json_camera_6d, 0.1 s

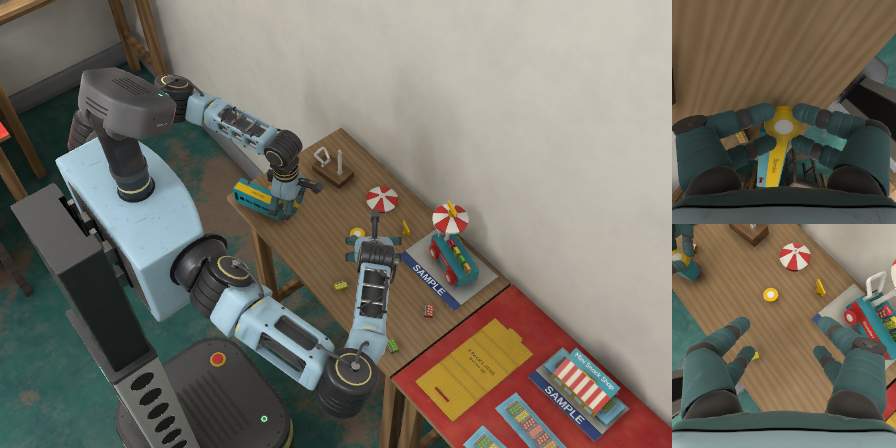R 84 52 1715, 2 -8 100, 100 0 -2, 70, tips 19 -43 131, 19 43 131, -19 43 131, -19 -43 131. L -114 -41 1883, 2 58 81, -36 76 -53, 14, tips 19 15 108, 19 -16 108, -19 -15 108, -19 15 108. Base. Camera 1578, -2 -58 -81
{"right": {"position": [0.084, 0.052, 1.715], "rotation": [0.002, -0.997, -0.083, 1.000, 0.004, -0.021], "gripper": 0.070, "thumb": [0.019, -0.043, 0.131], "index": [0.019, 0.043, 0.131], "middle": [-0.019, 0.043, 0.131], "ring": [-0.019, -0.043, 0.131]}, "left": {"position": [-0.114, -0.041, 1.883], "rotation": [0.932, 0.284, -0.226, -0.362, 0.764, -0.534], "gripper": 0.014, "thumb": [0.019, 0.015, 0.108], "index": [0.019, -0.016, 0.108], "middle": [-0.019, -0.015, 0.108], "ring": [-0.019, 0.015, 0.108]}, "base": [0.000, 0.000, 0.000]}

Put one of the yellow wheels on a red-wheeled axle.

{"right": {"position": [0.084, 0.052, 1.715], "rotation": [0.002, -0.997, -0.082, 1.000, 0.003, -0.023], "gripper": 0.070, "thumb": [0.019, -0.043, 0.131], "index": [0.019, 0.043, 0.131], "middle": [-0.019, 0.043, 0.131], "ring": [-0.019, -0.044, 0.131]}, "left": {"position": [-0.154, -0.079, 1.904], "rotation": [0.932, 0.289, -0.218, -0.362, 0.762, -0.537], "gripper": 0.000, "thumb": [0.019, 0.011, 0.105], "index": [0.019, -0.009, 0.104], "middle": [-0.019, -0.009, 0.104], "ring": [-0.019, 0.009, 0.104]}, "base": [0.000, 0.000, 0.000]}
